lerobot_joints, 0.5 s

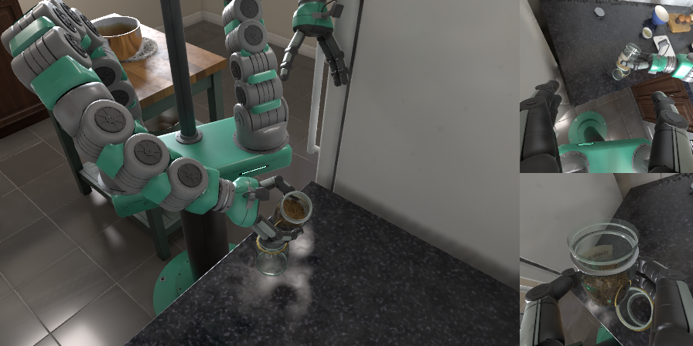R joints -7 5 15 29 45 15 8, 563 44 1066, 20 85 -49, 76 -45 -46, 57, tips 0 -38 145, 12 34 146, -12 38 146. L joints 5 -12 9 29 -2 20 97, 377 185 1246, 58 -24 -78, 1 -95 30, 126, tips 0 75 145, 12 -74 147, -12 -74 147. Camera 1040 -253 1663, -68 32 -66, 43 91 0
{"right_j1.pos": -6.6, "right_j2.pos": 5.1, "right_j3.pos": 15.2, "right_j4.pos": 28.9, "right_j5.pos": 45.3, "right_j6.pos": 15.1, "right_j7.pos": 8.1, "right_grip.pos": 45, "right_thumb_x.pos": 0.0, "right_thumb_y.pos": -37.6, "right_thumb_z.pos": 145.1, "right_index_x.pos": 11.5, "right_index_y.pos": 34.4, "right_index_z.pos": 146.3, "right_middle_x.pos": -11.5, "right_middle_y.pos": 38.2, "right_middle_z.pos": 146.4, "left_j1.pos": 5.0, "left_j2.pos": -11.5, "left_j3.pos": 9.2, "left_j4.pos": 29.4, "left_j5.pos": -1.7, "left_j6.pos": 20.4, "left_j7.pos": 97.1, "left_grip.pos": 100, "left_thumb_x.pos": 0.0, "left_thumb_y.pos": 75.1, "left_thumb_z.pos": 145.4, "left_index_x.pos": 11.5, "left_index_y.pos": -74.1, "left_index_z.pos": 146.5, "left_middle_x.pos": -11.5, "left_middle_y.pos": -74.1, "left_middle_z.pos": 146.5}

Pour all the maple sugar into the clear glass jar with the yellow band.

{"right_j1.pos": 1.1, "right_j2.pos": 4.2, "right_j3.pos": 11.7, "right_j4.pos": 30.9, "right_j5.pos": 48.2, "right_j6.pos": 19.2, "right_j7.pos": 21.3, "right_grip.pos": 33, "right_thumb_x.pos": 0.0, "right_thumb_y.pos": -10.7, "right_thumb_z.pos": 138.1, "right_index_x.pos": 11.5, "right_index_y.pos": 11.7, "right_index_z.pos": 141.2, "right_middle_x.pos": -11.5, "right_middle_y.pos": 16.7, "right_middle_z.pos": 142.6, "left_j1.pos": 5.0, "left_j2.pos": -11.6, "left_j3.pos": 9.1, "left_j4.pos": 29.4, "left_j5.pos": -1.7, "left_j6.pos": 20.4, "left_j7.pos": 97.1, "left_grip.pos": 100, "left_thumb_x.pos": 0.0, "left_thumb_y.pos": 75.1, "left_thumb_z.pos": 145.4, "left_index_x.pos": 11.5, "left_index_y.pos": -74.1, "left_index_z.pos": 146.5, "left_middle_x.pos": -11.5, "left_middle_y.pos": -74.1, "left_middle_z.pos": 146.5}
